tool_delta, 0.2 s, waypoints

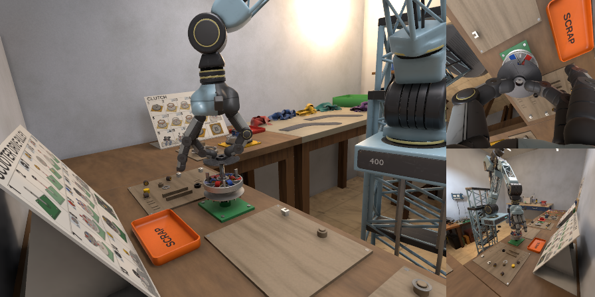R -24 186 628, 0 100 0, -100 0 -7, 17, tips 0 -23 158, 30 95 176, 0 17 160, -30 94 176. Base. Camera 321, -2 26 97, 100 9 0

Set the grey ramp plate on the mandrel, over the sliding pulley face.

R500500504500500500485t500506496m500489495r500500500 B500500500
